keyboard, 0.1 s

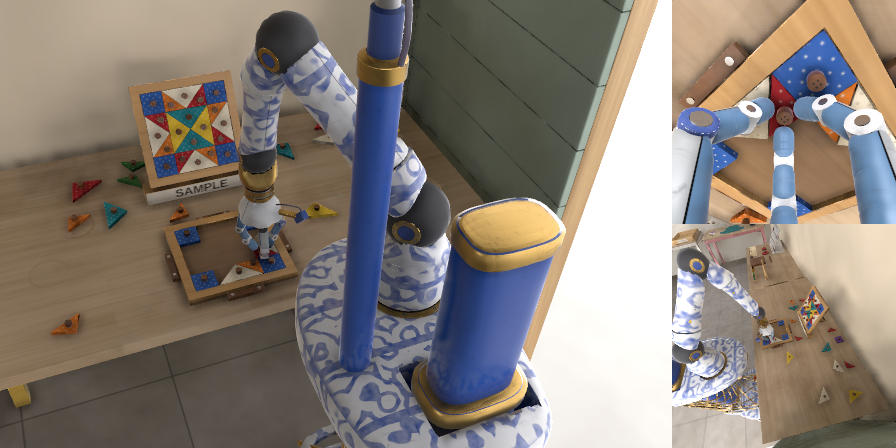R -114 1072 1120, 1 100 3, -74 3 -67, 20, tips 0 -18 146, 15 9 147, -16 9 146. Base. Camera 1107, 3 67 74, 100 -4 0

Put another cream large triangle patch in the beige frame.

> d1 r10 w1 z12
